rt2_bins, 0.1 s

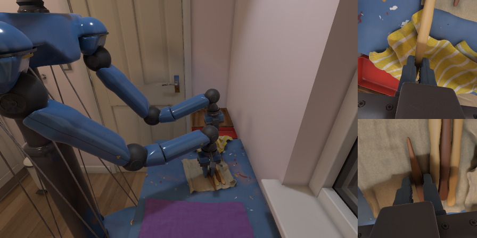R 565 42 842, 0 0 -100, 96 27 0, 21. L 615 259 926, 10 2 -99, -98 -17 -10, 11. Base. Camera 494 -612 1504, -7 87 -48, 100 6 -5

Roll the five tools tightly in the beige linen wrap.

0 128 128 127 128 128 128 197 128 128 128 128 128 128 234 128 128 128
